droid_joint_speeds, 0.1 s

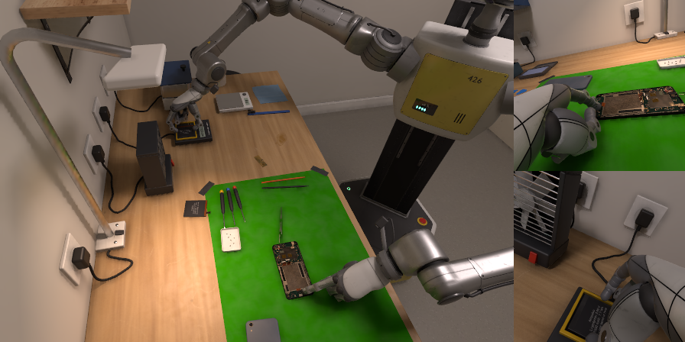R joints 80 107 -118 80 -69 17 -149, 521 -725 33, 20 16 -97, 70 -71 3, 31, tips 14 20 125, 16 86 127, 7 48 68, -11 47 60. L joints 71 29 -67 63 -102 36 -152, 745 -79 -1, -4 -40 -92, -91 39 -12, 0, tips 27 -86 102, 31 -119 131, 6 -43 71, -11 -41 63. Torso joints 593. Camera 1126 -78 746, -59 -34 -73, -53 85 3

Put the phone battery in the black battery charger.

[0.10, 0.10, 0.08, 0.07, -0.21, 0.16, 0.14, 0.65, 0.000, 0.000, 0.000, 0.000, 0.000, 0.000, 0.000, 0.000, 0.000, 0.000, 0.000, 0.000, 0.00, 0.01, 0.00, 0.02, -0.01, 0.00, 0.01, 1.00, 0.000, 0.000, 0.000, 0.000, 0.000, 0.000, 0.000, 0.000, 0.000, 0.000, 0.000, 0.000, 0.000]
